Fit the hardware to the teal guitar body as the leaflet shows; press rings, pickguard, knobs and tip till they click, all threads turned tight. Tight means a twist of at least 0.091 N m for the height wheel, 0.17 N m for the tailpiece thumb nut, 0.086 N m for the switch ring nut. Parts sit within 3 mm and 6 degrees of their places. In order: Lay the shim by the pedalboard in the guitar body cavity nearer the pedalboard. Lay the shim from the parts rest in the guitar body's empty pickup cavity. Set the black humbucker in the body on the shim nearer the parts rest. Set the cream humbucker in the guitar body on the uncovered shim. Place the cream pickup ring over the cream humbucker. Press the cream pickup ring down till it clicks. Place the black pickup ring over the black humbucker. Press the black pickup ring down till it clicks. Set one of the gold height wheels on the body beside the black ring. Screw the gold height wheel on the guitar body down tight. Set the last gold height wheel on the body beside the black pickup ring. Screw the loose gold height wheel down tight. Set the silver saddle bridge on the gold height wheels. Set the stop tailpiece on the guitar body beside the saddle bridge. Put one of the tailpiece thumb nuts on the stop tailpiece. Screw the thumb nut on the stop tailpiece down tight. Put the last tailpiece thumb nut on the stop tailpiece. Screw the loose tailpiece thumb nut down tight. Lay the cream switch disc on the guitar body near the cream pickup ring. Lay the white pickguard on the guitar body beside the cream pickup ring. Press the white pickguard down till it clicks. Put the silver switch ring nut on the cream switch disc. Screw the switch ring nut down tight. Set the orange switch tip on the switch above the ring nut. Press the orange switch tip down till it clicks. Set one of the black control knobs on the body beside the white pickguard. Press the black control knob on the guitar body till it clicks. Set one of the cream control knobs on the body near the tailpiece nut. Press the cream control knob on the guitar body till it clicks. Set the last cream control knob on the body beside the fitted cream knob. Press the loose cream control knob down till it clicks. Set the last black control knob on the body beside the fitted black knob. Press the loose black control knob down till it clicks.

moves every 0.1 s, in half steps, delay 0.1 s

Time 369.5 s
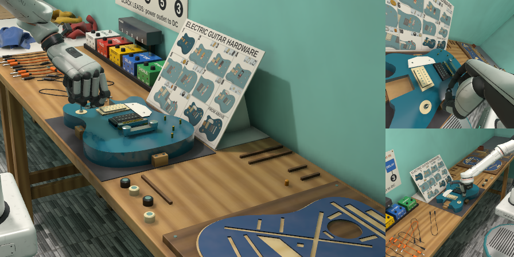C524 R426659643507600496592492461004t525548655i526582657m509563589r485561579l469559572e381553561

R466506557504474503500
R480508535504480501500
R489508518502486500500
R497504508
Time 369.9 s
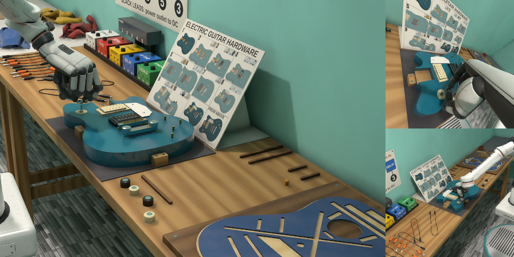C524 R421660652507600497597492475004t525548655i526582657m509563589r485561579l469559572e379554564

R500502502
hold
R500500498502500500500
hold
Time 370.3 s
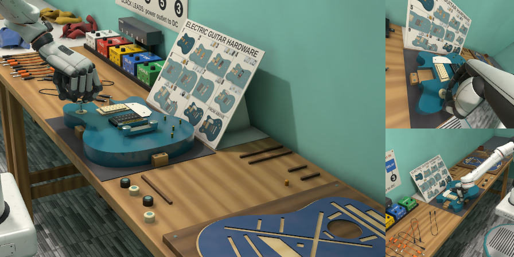C524 R420661652507600498597493476004t525548655i526582657m509563589r485561579l469560572e379554564

R500498498
hold
hold
R503498496
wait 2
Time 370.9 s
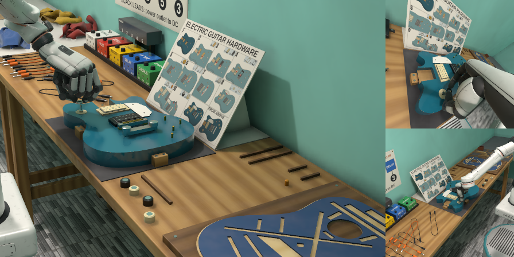C524 R421661652507600498597493476004t525548655i526582657m509563589r485561579l469560572e380554563

hold
R502502500502500500500
R505506505502500502500
R504514503502500502500
R502520500
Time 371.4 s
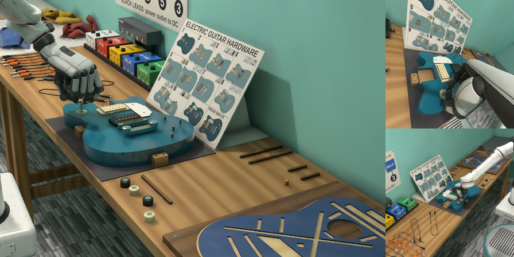C524 R421662653506600499597494476004t525548655i526582657m509563589r485561579l469559572e380554564

R500520498
R500516498
R500512498
R500508498
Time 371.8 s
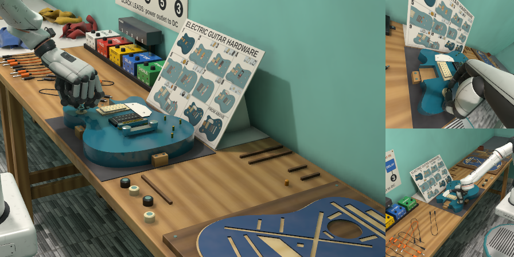C524 R421667653506600499597494476004t525548655i526582657m509563589r485561579l469559572e380555566

R500504498
hold
hold
R500500498
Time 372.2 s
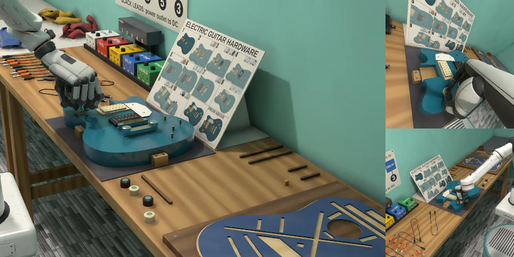C524 R421667653505600499597495476004t525547655i526582657m509563589r485561579l469559572e380555566

hold
R500496498
hold
R500496498498500502500
R500496500496500501500
R500498500498500502500
R500500500
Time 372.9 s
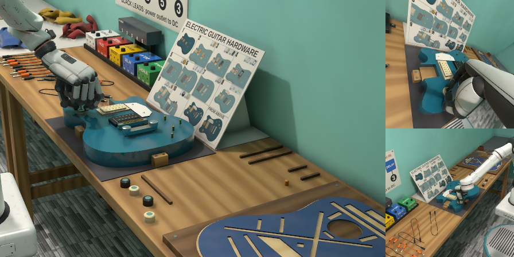C524 R421667653505600497597495476004t525548655i526582657m509563589r485561579l469560572e380555567

hold
hold
R498500498
hold
R500502498
hold
R502502498
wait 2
R500502500
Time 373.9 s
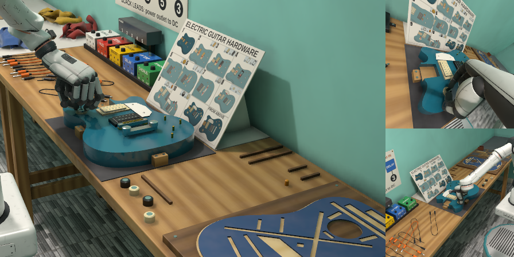C524 R421667653504600498597495476004t524548654i526582657m509563589r485561579l469560572e380555567

hold
R500502498
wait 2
Rt500502499i500498499
Rt499500500i500499500
Rt500499500i500501500
Rt500498500i500502500
Rt501497500i500503500
Rt500497500i499503500
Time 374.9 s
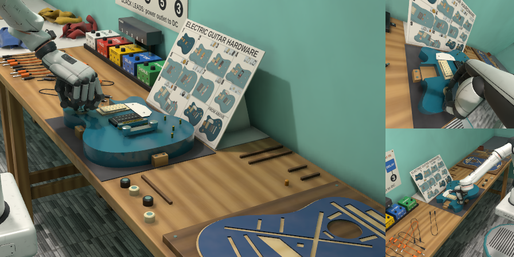C524 R421668653504600498597495476006t524546654i525584657m509563589r485561579l469559572e380555567

Ri499505500m500499507r500498506l501498505
Rt500500501m500498510r500498505
Rt500501500m500498511r500497509l501497508
Rt500501500m500500508r500500505l500499505
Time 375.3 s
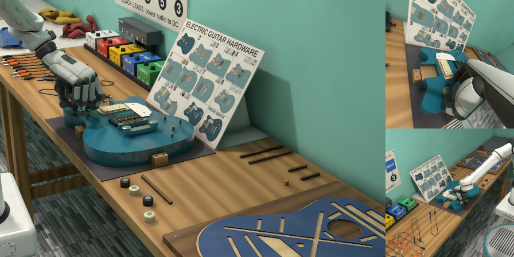C524 R421668653504600498597495476009t524544655i525589657m509562598r486559585l469557577e380555567

R499498496m500500503r500501505l500500504
R494500489504500503500i500499499m500501503r500500503l501500502
R491502480r500500503l501500502
R493500472r500499502l501500502
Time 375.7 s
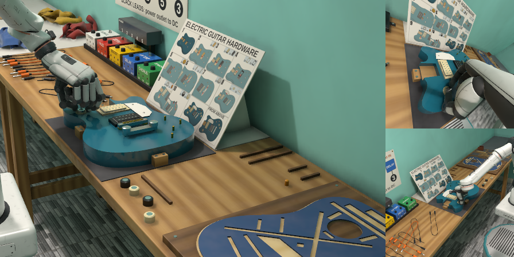C524 R420668652503600499597496476009t524545655i525589657m509562604r486559591l469556582e380555565

R494498477m500500501r500499502l500500502
R497498485l501499501
Rr500499501l501499501
hold
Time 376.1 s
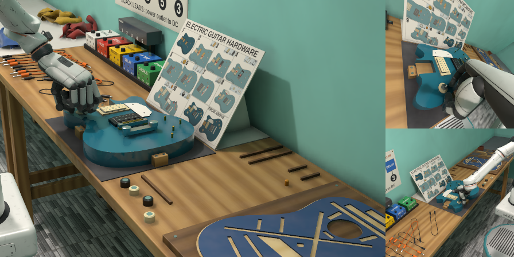C524 R419668648503600499597497476009t524545655i525589656m509562605r486557593l470555584e380554562

hold
R515498497
R531498499
R533500532
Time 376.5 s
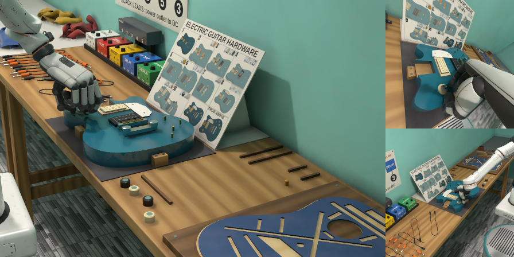C524 R422668648503600499597497476009t524545655i525589656m509562605r486557594l470555585e380554562

R523500565
R487500561t506502500
R457504525t509508499
R449500469t502503499
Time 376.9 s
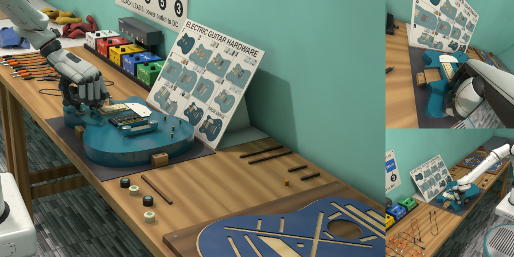C524 R420668658503600498597497476009t525545655i525589656m509562605r486557594l470555585e380557571

R469496434
R510498435t499499500
R541500473i501494499
R552500529i500499500
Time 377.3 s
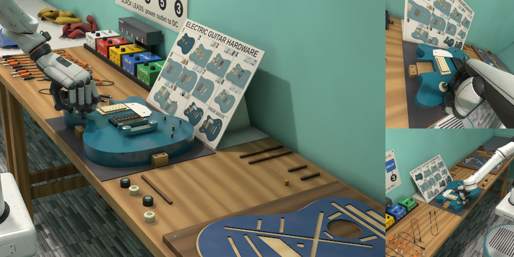C524 R421668648503600500597497476009t525545654i525589657m509562605r486557594l470555585e380554562

R532500562
R491498559t504503500
R457504523t505508499
R447500468t501503500
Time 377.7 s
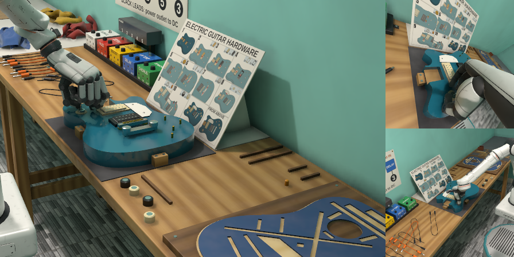C524 R420668658503600498597497476009t524544655i525588657m509562605r486557594l470555585e380557570

R469496434
R509500428t500499500
R544500471i501494498
R552500529
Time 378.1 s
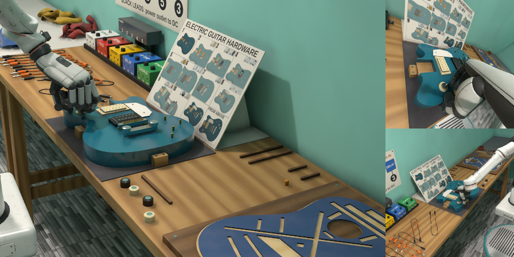C524 R421668648503600500597497476009t525545655i525589657m509562605r486557594l470555585e380554562

R531500564i500499500
R490498559
R457504523t506508498i500501500
R449498469t501503499
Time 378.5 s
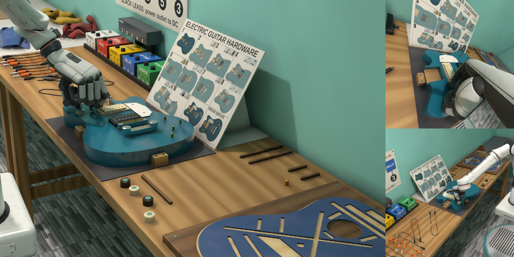C524 R420668658503600498597497476009t525544655i525588657m509562605r486557594l470555585e380557570

R467496433t500501500
R508500430
R543500473i500494499
R552500527i499498500
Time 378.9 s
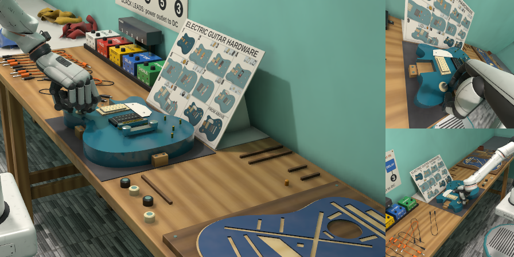C524 R421668648503600500597497476008t525545655i525589656m509562605r486557594l470555585e380554562

R532500562
R491498561
R457504525t507507498
R448500470t501502499
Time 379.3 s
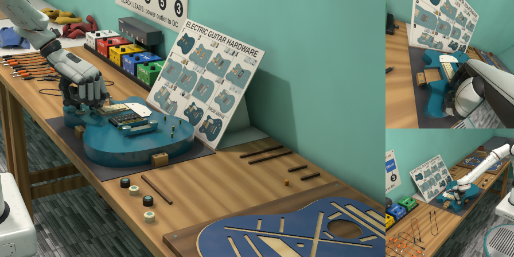C524 R420668658503600498597497476009t525545655i525588657m509562605r486557594l470555585e380557570

R467496433
R494500428i500497498
R514498466i501493498
R519500495i500499499
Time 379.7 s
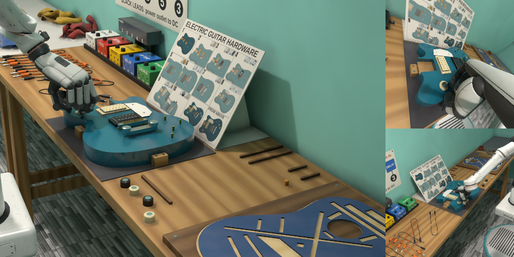C524 R418668648503600500597497476008t525545654i525589656m509562605r486557594l470555585e379554562

hold
hold
R501498496
R505498497
R515498495
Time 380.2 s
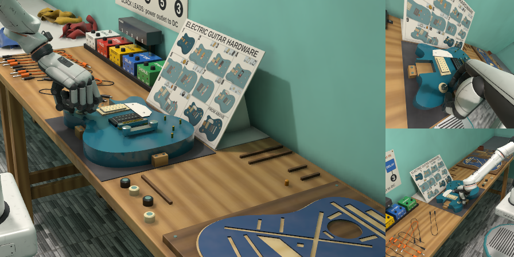C524 R419668648503600499597497476008t525545654i525588656m509562605r486557594l470555585e380554562

R527498499
R531498532
R523500565
R489498561
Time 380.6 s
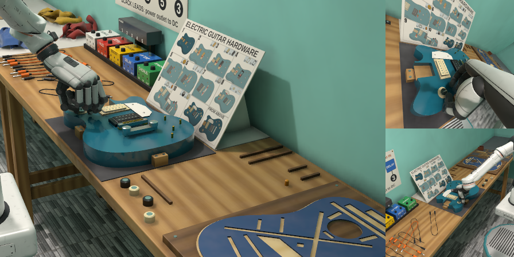C524 R424668651502600498597497476013t515541655i525589656m509562605r486557594l470555585e381555567

R458500529t511508499i500500501
R448500471t503503500
R469498434t500501500
R508502430t498499500i499495498
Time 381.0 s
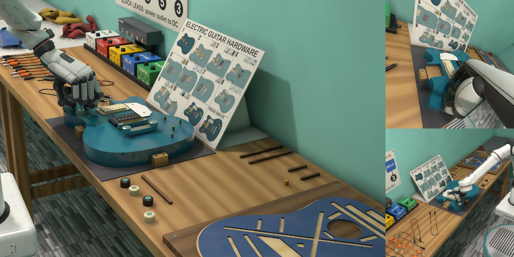C524 R418668654504600499597496476011t526545655i525595659m509562605r486557594l470555585e379555565

R544500471i500494498
R552500527i500499499
R530500562
R489498561t507502500
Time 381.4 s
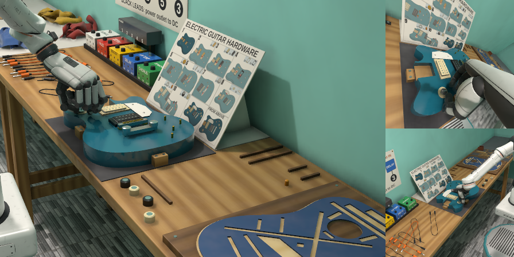C524 R424668651502600499597497476014t515540655i525588656m509562605r486557594l470555585e381555567

R456500529500502498500t510508499
R448500470t503504499
R467496433t500501500
R494500430
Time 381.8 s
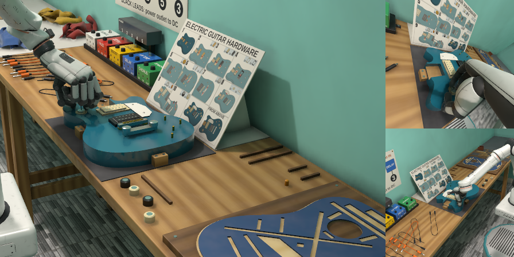C524 R418668655504600499597496476011t526546655i525595659m509562605r486557594l470555585e379555565

R515498470500494500500i500494499
R523500506498466498500t499499500i500498500
R517500521499438494500
R508496522501432494500
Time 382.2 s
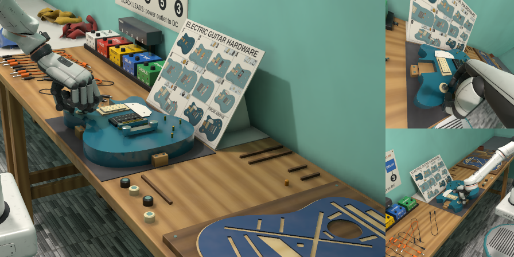C524 R420668650505600499600495493009t525545655i525588657m509562605r486557594l470555585e379552558

R503496517501440496500
R503498509502464498500
Ri500501500
Ri500501500
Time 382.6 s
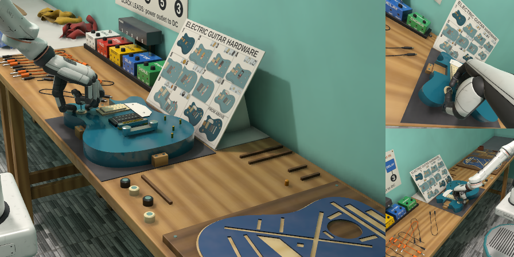C524 R421668654507600501596493527009t524545655i525588657m509562605r486557594l470555585e380551552

hold
R500498498500500500500i500499500
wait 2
Rt500503500i500497500
Rt500505500i501495500
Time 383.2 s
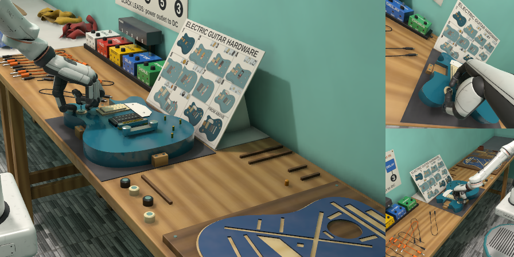C524 R421668653507600502596493527008t524545655i525588657m509562605r486557594l470555585e380551551

Ri501495500
Rt500503500i501495500
Rt500498500i500495500
Rt500502498i500496498
Rt501511494i502488493m500500497r500501497l500501497
